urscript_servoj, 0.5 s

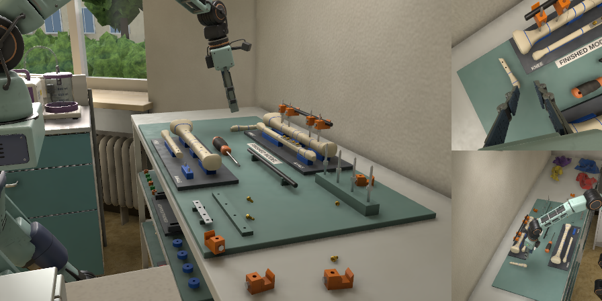R joints -29 51 -1 68 -7 49 47, 647 297 117, 24 1 -97, -25 -97 -7, 40. Torso joints 349. Base. Camera 190 -914 357, 32 90 -29, 94 -34 0
servoj([-0.5072, 0.8822, -0.0260, 1.1878, -0.1150, 0.8557, 0.8207])
rq_move(181)
set_torso([0.349])
set_base([0.000, 0.000, 0.0000])

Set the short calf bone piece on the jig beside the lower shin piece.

servoj([-0.5003, 1.1559, 0.0252, 0.7411, -0.1917, 0.9665, 0.5469])
set_base([0.000, 0.000, 0.0001])
